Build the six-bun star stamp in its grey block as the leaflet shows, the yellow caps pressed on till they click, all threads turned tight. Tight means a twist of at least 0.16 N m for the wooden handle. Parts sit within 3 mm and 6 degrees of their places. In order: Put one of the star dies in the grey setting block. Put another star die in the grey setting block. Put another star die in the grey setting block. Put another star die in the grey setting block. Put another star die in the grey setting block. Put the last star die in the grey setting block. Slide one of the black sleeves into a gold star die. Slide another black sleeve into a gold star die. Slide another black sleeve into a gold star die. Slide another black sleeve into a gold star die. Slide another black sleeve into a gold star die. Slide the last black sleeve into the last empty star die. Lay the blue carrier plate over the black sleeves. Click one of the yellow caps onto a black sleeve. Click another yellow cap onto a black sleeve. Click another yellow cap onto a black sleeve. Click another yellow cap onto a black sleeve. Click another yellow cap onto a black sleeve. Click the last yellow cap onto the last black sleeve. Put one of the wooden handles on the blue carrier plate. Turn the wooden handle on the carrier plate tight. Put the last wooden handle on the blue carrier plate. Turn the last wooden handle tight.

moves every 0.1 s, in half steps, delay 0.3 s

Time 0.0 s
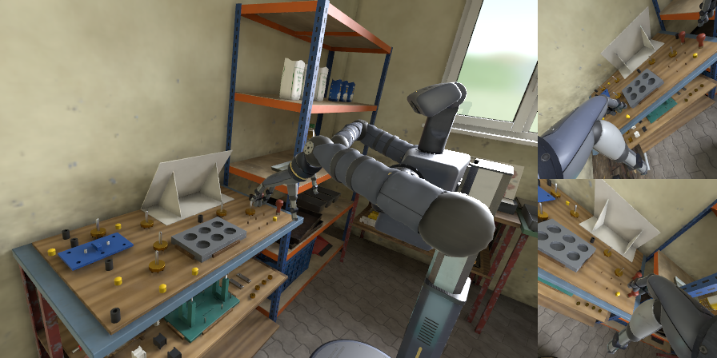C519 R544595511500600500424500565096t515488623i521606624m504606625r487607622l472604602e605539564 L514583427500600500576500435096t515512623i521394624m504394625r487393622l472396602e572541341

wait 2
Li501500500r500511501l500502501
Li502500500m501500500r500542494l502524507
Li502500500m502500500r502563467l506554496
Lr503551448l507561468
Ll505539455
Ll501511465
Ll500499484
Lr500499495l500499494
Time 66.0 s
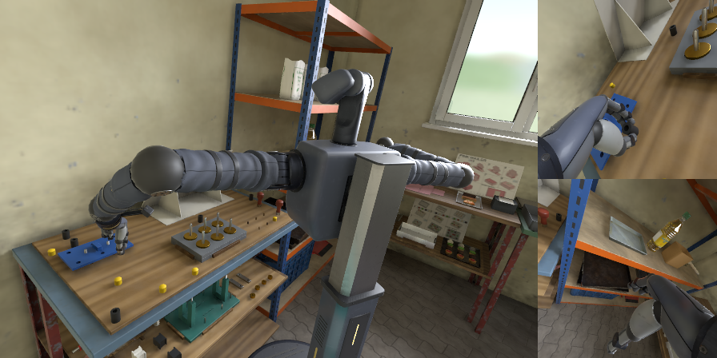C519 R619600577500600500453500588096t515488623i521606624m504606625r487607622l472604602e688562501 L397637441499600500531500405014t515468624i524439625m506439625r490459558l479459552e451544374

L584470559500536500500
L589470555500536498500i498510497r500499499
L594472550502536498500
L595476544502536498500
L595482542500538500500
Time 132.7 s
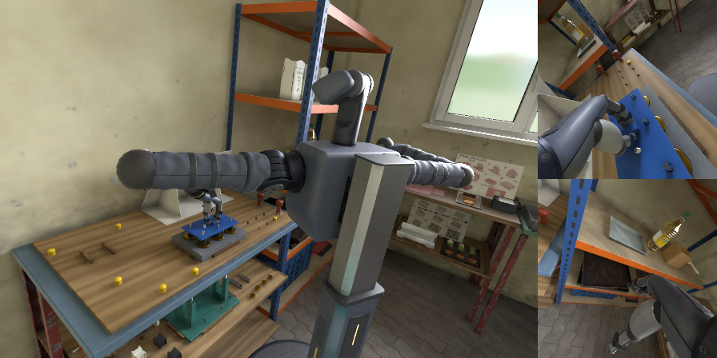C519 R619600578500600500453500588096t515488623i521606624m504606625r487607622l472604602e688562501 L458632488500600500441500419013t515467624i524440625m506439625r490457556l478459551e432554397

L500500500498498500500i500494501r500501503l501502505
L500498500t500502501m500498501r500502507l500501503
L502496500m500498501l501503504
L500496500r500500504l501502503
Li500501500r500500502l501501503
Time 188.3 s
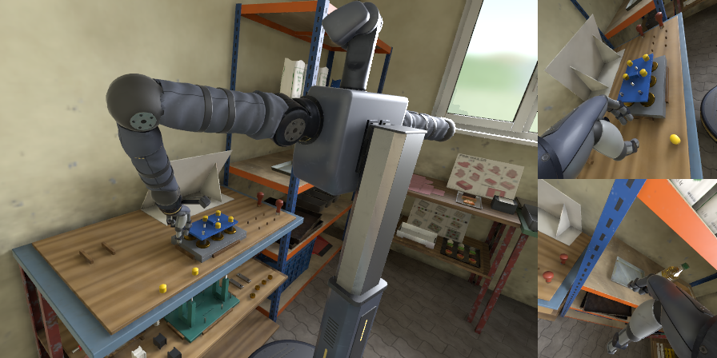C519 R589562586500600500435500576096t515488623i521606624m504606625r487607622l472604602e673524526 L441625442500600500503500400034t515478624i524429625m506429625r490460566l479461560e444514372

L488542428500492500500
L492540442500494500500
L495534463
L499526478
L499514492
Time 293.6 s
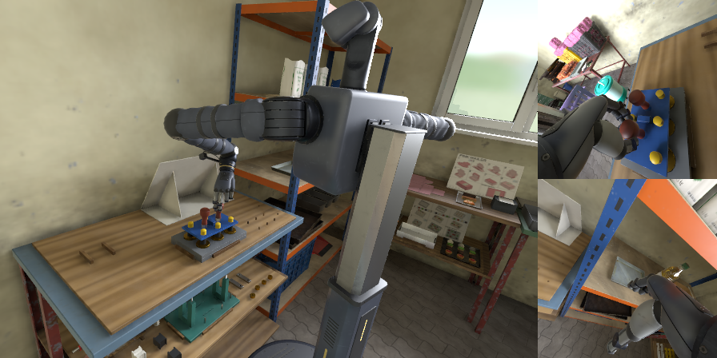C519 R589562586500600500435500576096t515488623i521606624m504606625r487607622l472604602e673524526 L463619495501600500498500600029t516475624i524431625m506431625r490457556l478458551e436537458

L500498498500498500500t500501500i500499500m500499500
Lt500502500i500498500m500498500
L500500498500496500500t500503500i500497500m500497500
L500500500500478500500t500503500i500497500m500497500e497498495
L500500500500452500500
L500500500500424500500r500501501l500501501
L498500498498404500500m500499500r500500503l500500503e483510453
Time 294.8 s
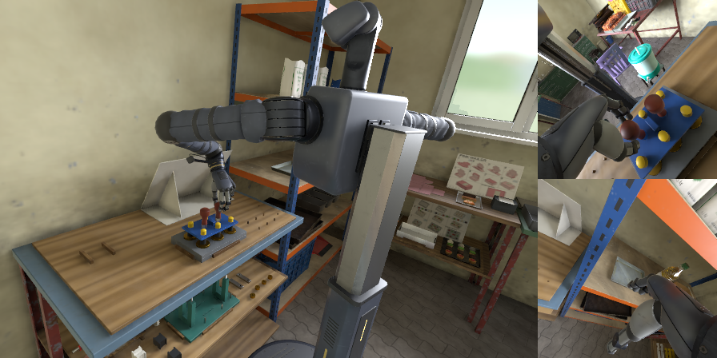C519 R589562586500600500435500576096t515488623i521606624m504606625r487607622l472604602e673524526 L463619495500600499431501572038t516480624i524427625m506427625r490458559l478459554e432539448

L500500500500390500500r500500502l500500502e490488402
L500498500502390500500r500500501
L500498498502396500500r500500501e498476419
L500500498502414498500
L502500500502434498500e499474465
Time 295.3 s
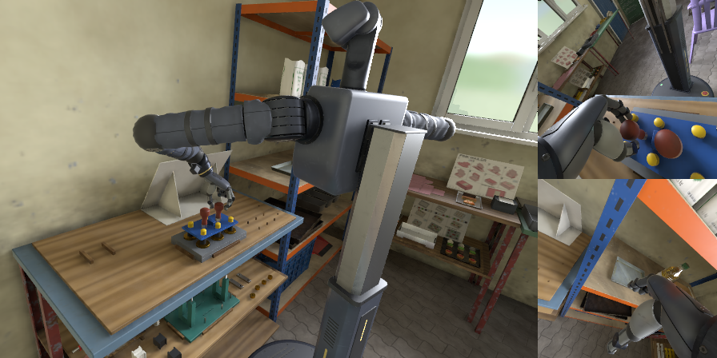C519 R589562586500600500435500576096t515488623i521606624m504606625r487607622l472604602e673524526 L463619495500600499402500479039t515480624i524426625m506426625r490460565l479461559e428538424

L502500500500444500500
L502498500500446500500e504500472
L504500499500444500500e512530461
L502500498500442500500e516542460
L498500500500442500500e517546464
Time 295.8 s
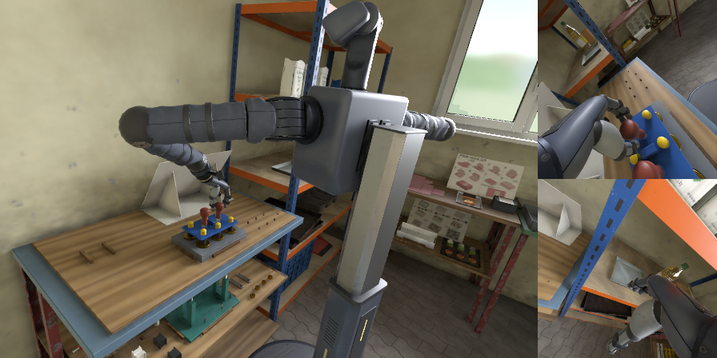C519 R589562586500600500435500576096t515488623i521606624m504606625r487607622l472604602e673524526 L463619495501600500444500417039t515480624i524426625m506426625r490460566l478461560e428532410

L498500500500438500500e523556469
L500500500500426502500
L500500502500418502500t500497500i500502500m500502500
L497498504502424500500t500495500i500505500m500505500
L500498502502438500500t500495500
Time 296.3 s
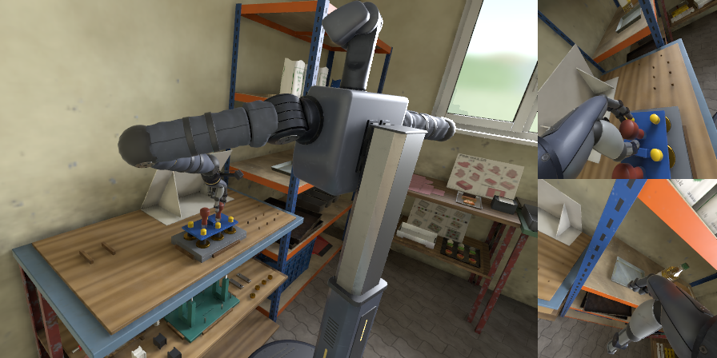C519 R589562586500600500435500576096t515488623i521606624m504606625r487607622l472604602e673524526 L464619495502600500495500400039t515480624i524426625m506426625r490460566l478461560e432544401

L500500500500462502500t500496500i500505500m500505500
Lt501496499i500501499m500501499
Lt502485496i499506498m500507497r500500498l501500498
L502502500498504500500t503477493i498509497m500510496r500500497
L500500500500520500500t502483496i499508499m500508498l501500497
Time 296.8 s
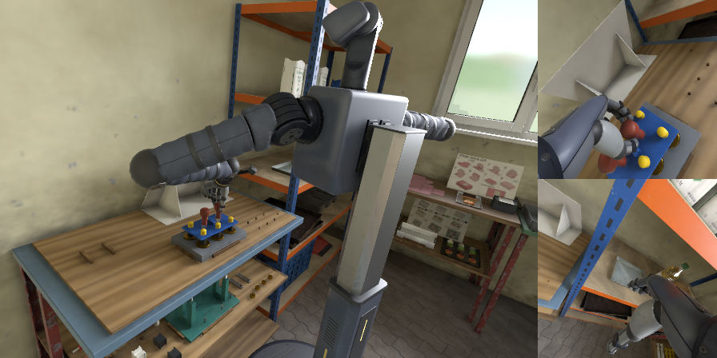C519 R589562586500600500435500576096t515488623i521606624m504606625r487607622l472604602e673524526 L463618495501600501550501414032t514477625i524430625m506430626r490460566l478461560e436556403

L500500500500540500500m500508498r500500497
L500500500500562500500r500500497l501500497
L500502498500576500500t500482495i498509498m500509497r500500497
L500502498500578498500t500486496i499507498m500507497r500500497l500500498
L502502500500570498500t500485496i499508498r500500497l500500498e480450513
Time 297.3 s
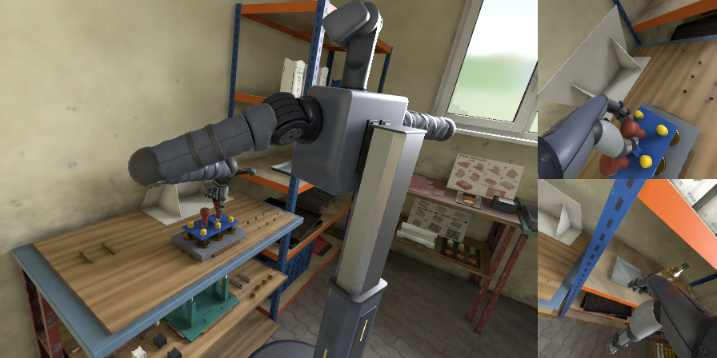C519 R589562586500600500435500576096t515488623i521606624m504606625r487607622l472604602e673524526 L463619495501600501539500408029t516475624i524431625m506431625r490460563l479461557e436553402

L502500500500562498500t501483495m500508497l500500498e477446531
L500500500500558500500r500499498l500499498e479448535
L500500500500556500500t501487497i499506499m500506499
L500500498500556500500l500499499
L500500498500558500500r499499499l500499499
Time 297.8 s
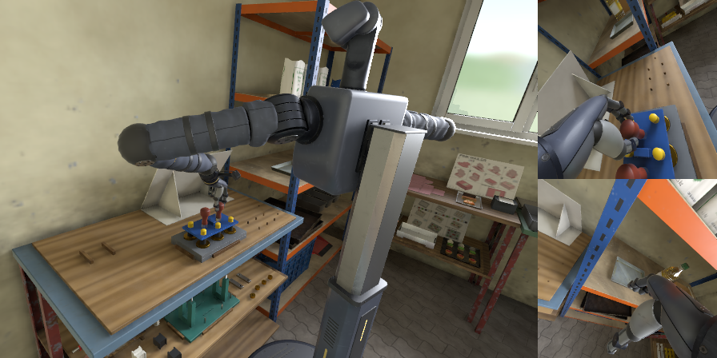C519 R589562586500600500435500576096t515488623i521606624m504606625r487607622l472604602e673524526 L463619495501600500474500403028t515475624i524431625m506431625r490460558l479461553e431540403

L500500500500558500500m500507498e495500534
L502502500500572500500
L500500500500592500500t500488498m500506498r500498499l500499499
L502500500500604500500e500516581
L502500500500608500500
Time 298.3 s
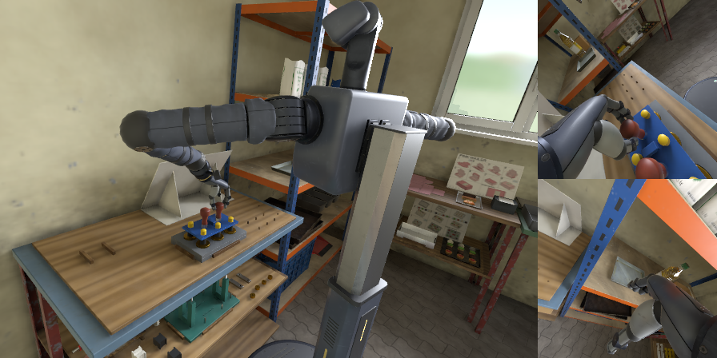C519 R589562586500600500435500576096t515488623i521606624m504606625r487607622l472604602e673524526 L463619495501600500429500430029t515475624i524431625m506431625r490459557l478459551e428535412

L502500500500610500500t500487497i499505499
L502500500500610500500t500486496e516504597
L502500498500610500500t500485496i499506499m500506498
L502500498500608502500e522494586
L502500498500608502500i499506498
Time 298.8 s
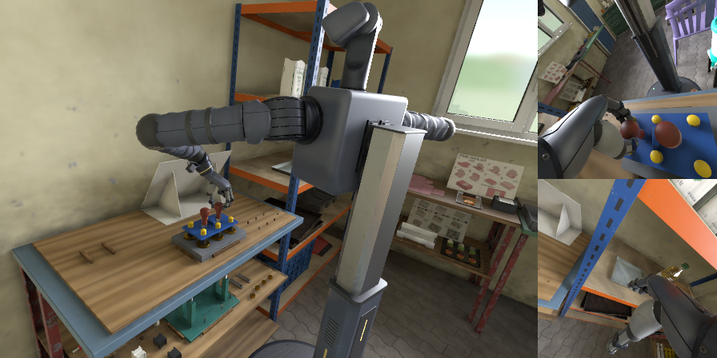C519 R589562586500600500435500576096t515488623i521606624m504606625r487607622l472604602e673524526 L463619495501600500401501516029t515475625i524431625m506431625r490457556l478458551e429539432

L500500500502610502500e523488566
L500500500502596502500
L500500498500572502500
L500500498500544502500t500484496i499507499m500507498
L500500498500520500500t500483495m500507497
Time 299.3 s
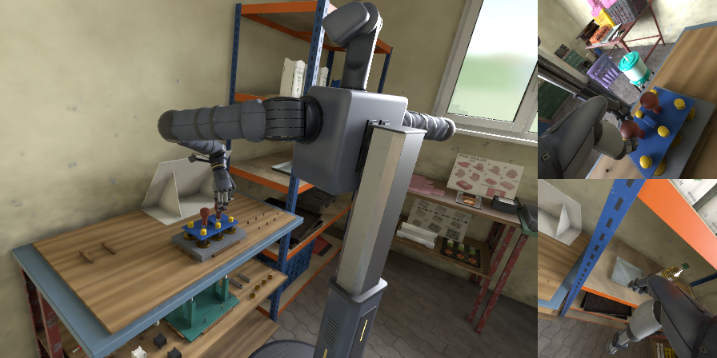C519 R589562586500600500435500576096t515488623i521606624m504606625r487607622l472604602e673524526 L463619495501600500462500593029t515475624i524431625m506431625r490457556l478458551e434538454

Li499508498
hold
Lt500485496i499507498m500507498
Lt500492498i499503499m500503499
Lt500500501i500499500m500499500
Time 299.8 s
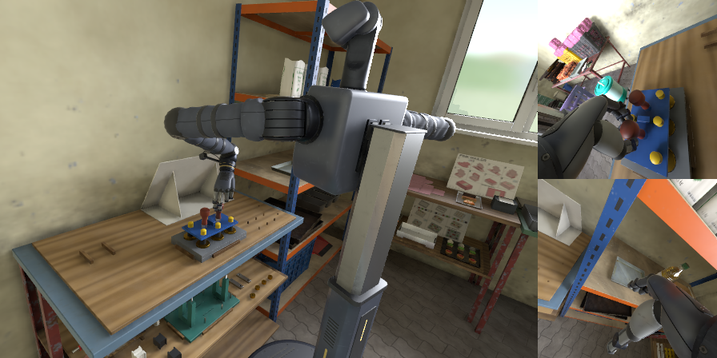C519 R589562586500600500435500576096t515488623i521606624m504606625r487607622l472604602e673524526 L463619495501600500499500600029t515475624i524431625m506432625r490457556l478458551e436537458

L500500500500498500500t500501500i500498500m500498500
Lt500502500i500497500m500497500
L500500500500484500500t500503499i500497500m500497500
L500500500500464500500e494502487
L500500500500436500500t500502500r500501502l500501501
L500498500500410502500m500499500r500502504l500502504e482508455
L498500498500396500500i500499500r500503505l501503504
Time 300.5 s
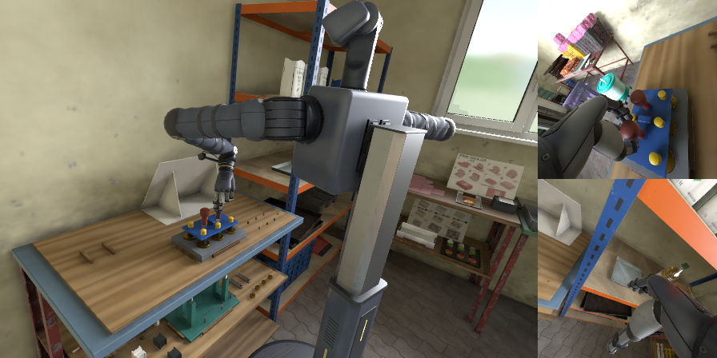C519 R589562586500600500435500576096t515488623i521606624m504606625r487607622l472604602e673524526 L463619495501600499489501599036t515479624i524428625m506428625r490457556l478458551e436537458

L498500498500392500500m500499500r500501506l501501505e476506428
L498500498500392500500
L500500500500392500500r500500504l500500503e480500414
L500500500500392500500l500501502
L500498500500392500500r500500502l500500502e488490403
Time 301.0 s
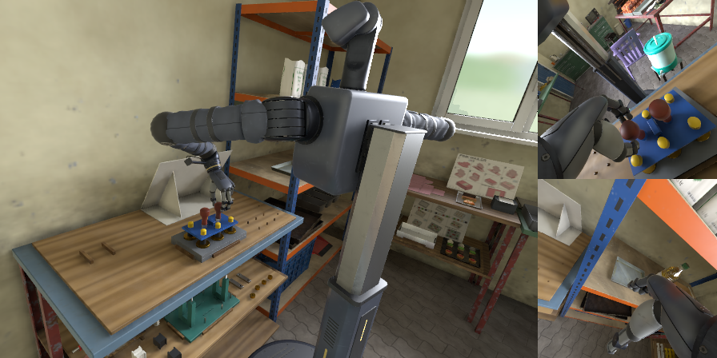C519 R589562586500600500435500576096t515488623i521606624m504606625r487607622l472604602e673524526 L463619495500600499416500555039t515480624i524426625m506426625r490460562l479461556e432539445

L500500498502392500500
L500500498502392500500r500500501
L500500498502406500500e499474437
L502498500502426500500
L502498502502440500500
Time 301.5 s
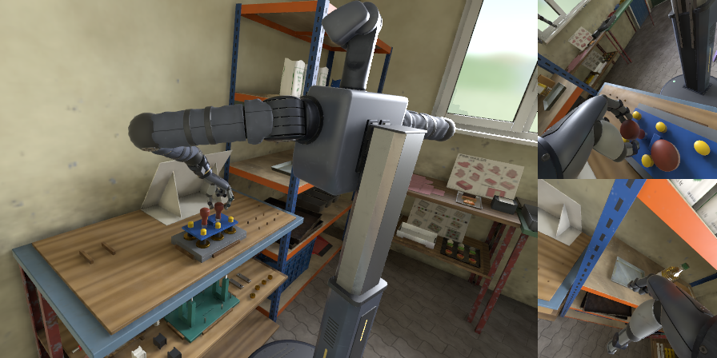C519 R589562586500600500435500576096t515488623i521606624m504606625r487607622l472604602e673524526 L463619495500600498406500467039t515480624i524426625m506426625r490459565l478461559e428538421

L502500500500446500500
L502500498500446500500e506510471
L504500499500444498500e511532463
L502500498500442500500e517548464
L500500500500440502500e521556467
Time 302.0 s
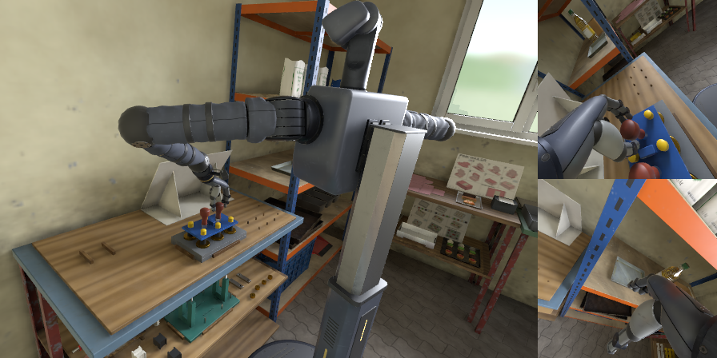C519 R589562586500600500435500576096t515488623i521606624m504606625r487607622l472604602e673524526 L463619495501600499453499412039t515480624i524426625m506426625r490460566l478461559e428533410

L498500500500430502500e524562473
L498500502500418500500
L498498502500418500500t500495500i500504500m500505500
L498498502500430502500
L500500502500454502500i500504500
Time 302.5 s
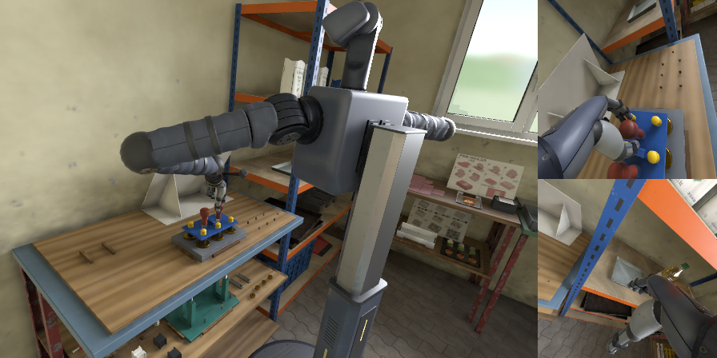C519 R589562586500600500435500576096t515488623i521606624m504606625r487607622l472604602e673524526 L464619495502600499511499401039t515480624i524426625m506426625r490460566l478461559e433545401

L502502502500480502500t500499500i500504500m500504500
Lt501495499i499501500m500502499
Lt502483496i499506499m500507498r500500498l501500498
L500500500500514500500t503472491i498511497m499512495r500500497
L500500500500536500500t503472491i499512497m499513495l501500497
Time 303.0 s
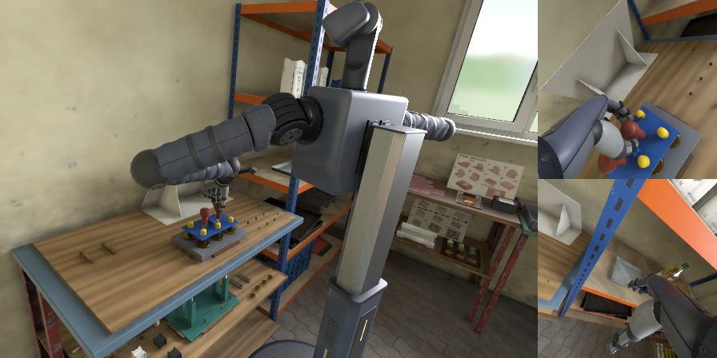C519 R589562586500600500435500576096t515488623i521606624m504606625r487607622l472604602e673524526 L463619495501600500553499415031t514477624i524431625m506431625r490460566l478461559e436556404

L500500500500556500500t502474492i499513497r500500497
L500500498500572498500t502476493i499512497r500500497l500500498
L500502498500580498500t501479494i499511497m500511496r500500497l500500498
L500500498500574498500t501481495i499510498m501510497r500500497l500499498e480444511
L500500500500566498500t500483495i499509498l500499498e476440529
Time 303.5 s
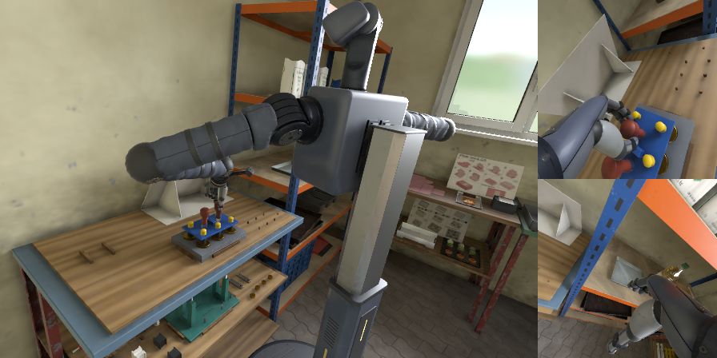C519 R589562586500600500435500576096t515488623i521606624m504606625r487607622l472604602e673524526 L463619495501600499524499403028t515474624i524431625m505431625r490460562l479460556e435551402

L500502500500562500500t500484496i499508498m500509498r500499497l500499498e478446539
L500500500500560500500t500486496i499507498m500508497l500499498e482454542
L500500498500558500500m500508498l500499498
L500500500500556500500t500486497i499506499r499499499
L500500500500558498500i499507498
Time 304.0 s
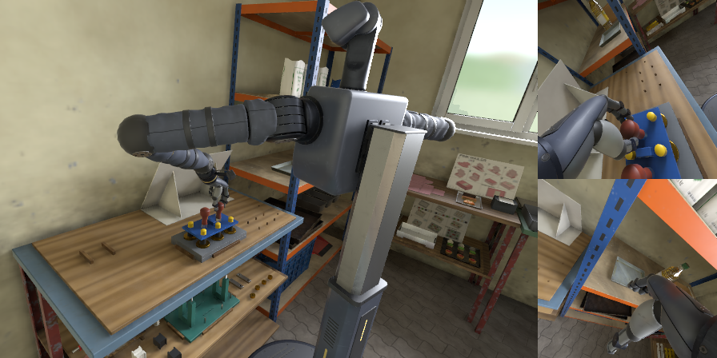C519 R589562586500600500435500576096t515488623i521606624m504606625r487607622l472604602e673524526 L463619495501600499460499408028t515475624i524432625m506431625r490459558l479459553e430537406

L500500498500570498500t500484496r500499499
L500500500502590500500e499516561
L502500500502604500500t500485496r500499499
L502500500500608498500
L502500500500610498500e510510596
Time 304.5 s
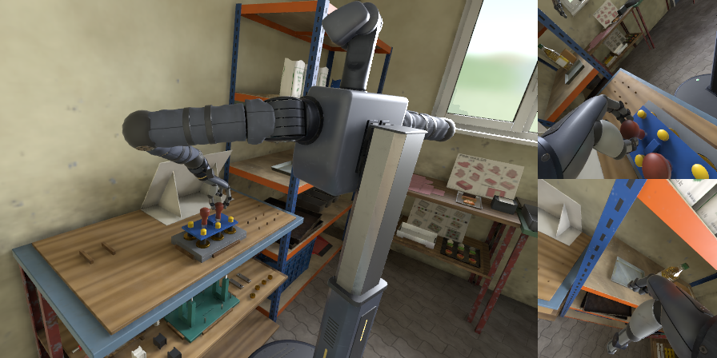C519 R589562586500600500435500576096t515488623i521606624m504606625r487607622l472604602e673524526 L463619495501600499420500440028t515475624i524432625m507431625r490458557l478458551e428536414

L502500500500610500500
L502500500500608502500e519498594
L502500500500608502500
L502500500500610500500e523494574
L502500500502610500500
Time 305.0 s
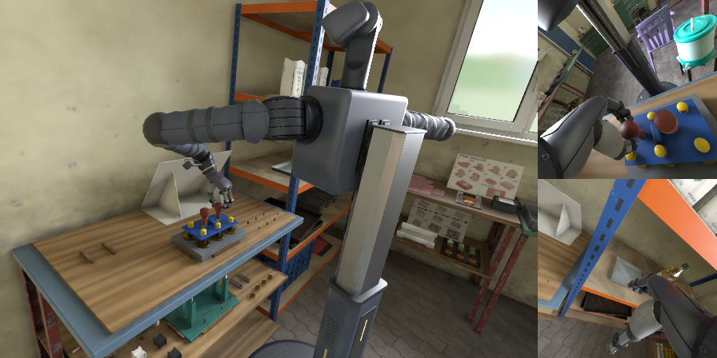C519 R589562586500600500435500576096t515488623i521606624m504606625r487607622l472604602e673524526 L463619495501600500410501544028t515475624i524432625m507432625r490457556l478458551e430539437

L502500500502598502500e519484551
L500500500500576502500
L500500498500548502500
hold
L500500500500506502500
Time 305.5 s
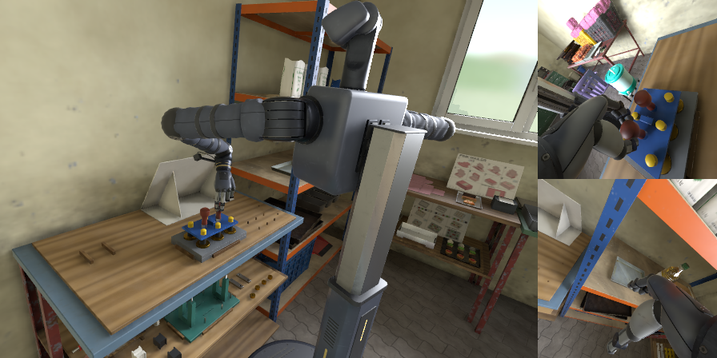C519 R589562586500600500435500576096t515488623i521606624m504606625r487607622l472604602e673524526 L463619495501600500483500599028t516475624i524432625m507432625r490457556l478458551e435537456

L500500500500502500500
hold
hold
Lt500492499i499503500m500504499
Lt499500500i500501500m500501500
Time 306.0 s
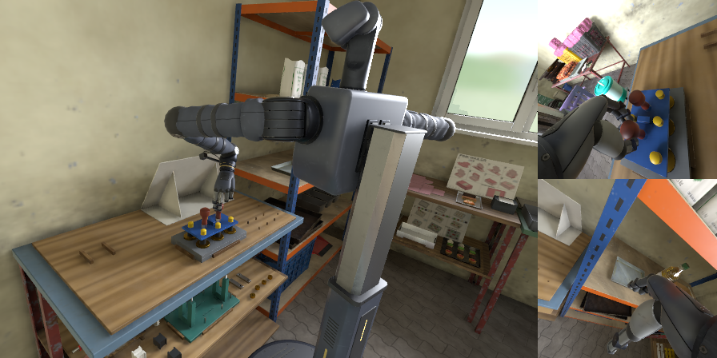C519 R589562586500600500435500576096t515488623i521606624m504606625r487607622l472604602e673524526 L463619495500600500498500600028t515475624i524432625m507432625r490457556l478458551e436536459

L500500498500498500500t500502500i500499500m500499500
L500500500500494500500t500502500i500497500m500497500
L500500500500478500500t500503500i500496500m500496500
L500500500500458500500
L500500500500432500500i500499500m500497500r500501501l500501501e488506472
L498500500500412502500i500499500r500503503
L498500498500404500500r500502506l501502505
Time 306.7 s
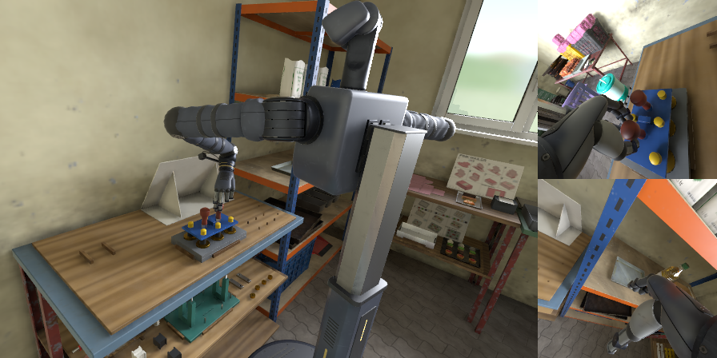C519 R589562586500600500435500576096t515488623i521606624m504606625r487607622l472604602e673524526 L463619495501600500491500600035t515478625i524429625m507429626r490457556l478458551e436536458

L500500498500402500500l501501504e479506436
L500500498500402500500r500500503l501502504
L500500498500402500500r500500502l501501503
L500500500502402500500r500500502e484496417
L500500500502402500500r500500502l500500502
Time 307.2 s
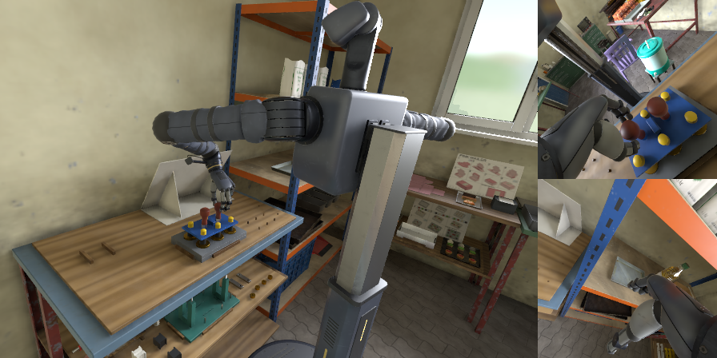C519 R589562586500600500435500576096t515488623i521606624m504606625r487607622l472604602e673524526 L463619495500600499423500563039t515480625i524427625m507426626r490460561l479460555e431539446

L498498500502402500500r500500502
L500498498500404500500r500500502l500500501e496486419
L500498498500410500500l500499501
L500500500502418502500
L502500500502426502500e500478460
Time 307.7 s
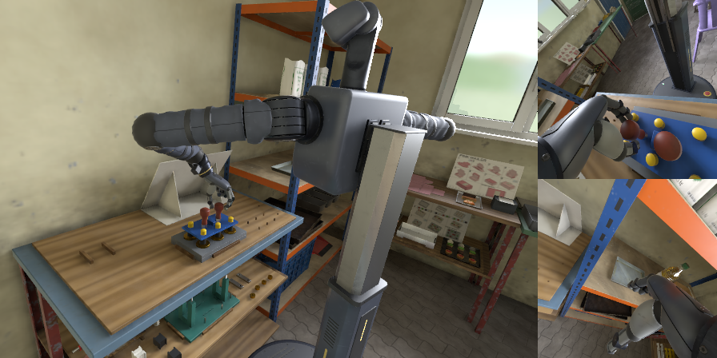C519 R589562586500600500435500576096t515488623i521606624m504606625r487607622l472604602e673524526 L463619495500600499403499476039t515480625i524427625m507426626r490460564l479462558e428538423

L504500501502434500500
L504498501502440498500e507510465
L502500498500440498500e517542456
L500500498498436500500e521554457
L498500500500432502500e521554467
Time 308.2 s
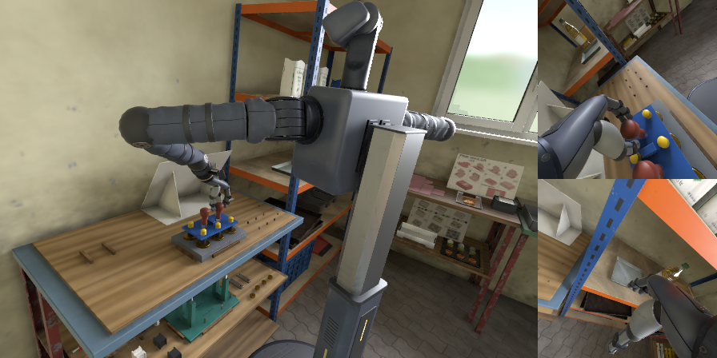C519 R589562586500600500435500576096t515488623i521606624m504606625r487607622l472604602e673524526 L463619495499600498440498420039t515480625i524427625m507426626r490460566l479461559e428533410

L498500500502434502500t500494500i499505500m500506500
L498500502502440502500
L497498504500454500500i500505500m500506499
L500500502500478500500i500501500m500503499
Lt501484496i499506498m499507497r500500498l500500499
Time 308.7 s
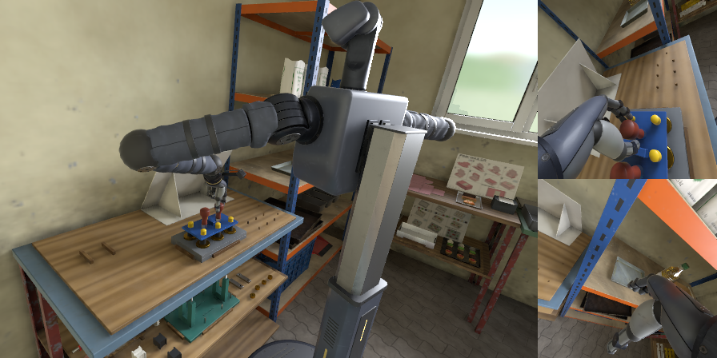C519 R589562586500600500435500576096t515488623i521606624m504606625r487607622l472604602e673524526 L464619495501600499501499400037t515479625i524428625m507427626r490460566l479461559e433545401

Lt503472491i498512497m499512496r500500497l500500497
Lt504467487i498515495m499515494l501500497
Lt504469488r500500497
L500500500500510500500t504469488i498516495m500517494r500500497l501499498
L500500500500530500500l500500498
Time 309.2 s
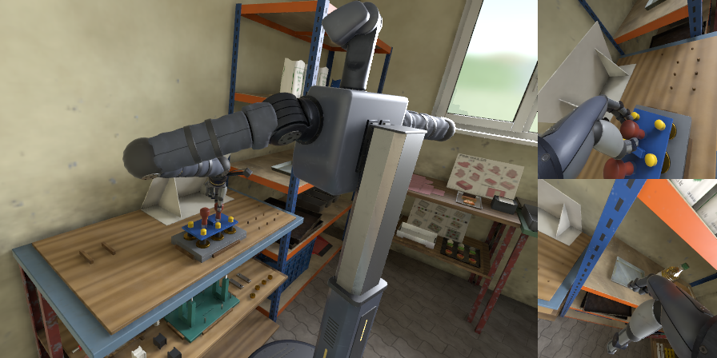C519 R589562586500600500435500576096t515488623i521606624m504606625r487607622l472604602e673524526 L463619495501600499522499402028t515475624i524431625m506431625r490460564l478461558e434549401

L500500498498546500500m500516494r500500497l500500498
L500500498498558500500t503470489i498515496l500500498
L500500500500562500500t502471490m499515495r500499497l500499498e484460514
L500500500500564498500t502472490i498514496m499514495l500499498
L500500500500564498500t502473491l500499498
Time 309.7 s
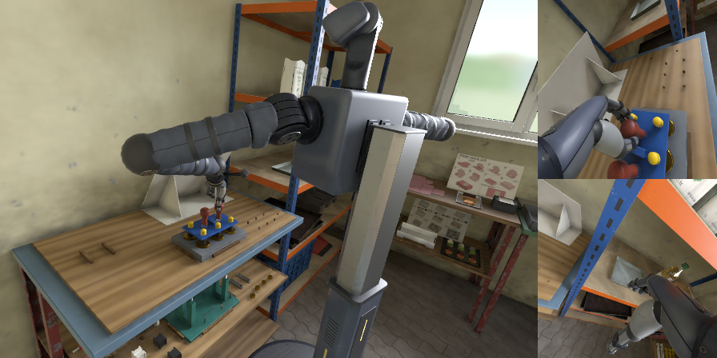C519 R589562586500600500435500576096t515488623i521606624m504606625r487607622l472604602e673524526 L463619495500600499507499400027t516474624i524432625m506431625r490460561l479460555e433545401

L500500500500562500500t502474491i498513496m500513495r500499499
L500500500500562500500t501475492i498513497l500499499
L500500500500572500500m500512496r499499499
L500500500500584498500r499499499
L500500500500592498500
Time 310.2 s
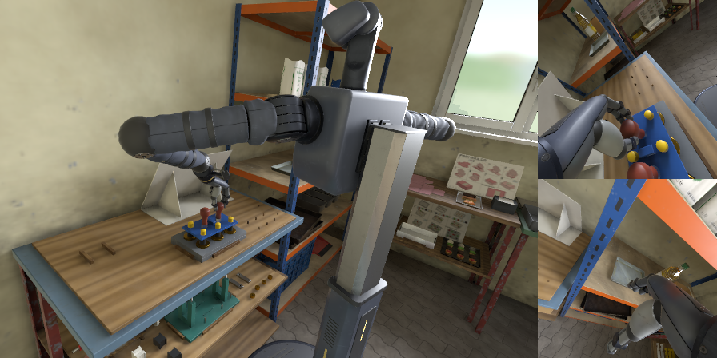C519 R589562586500600500435500576096t515488623i521606624m504606625r487607622l472604602e673524526 L463619495500600499446499416027t516474624i524431625m506432625r490459557l478459552e429538407

L502500500500598500500
L502500500500590500500e503510577
L502500500500572500500
L502500500500546500500
L500498498500520500500
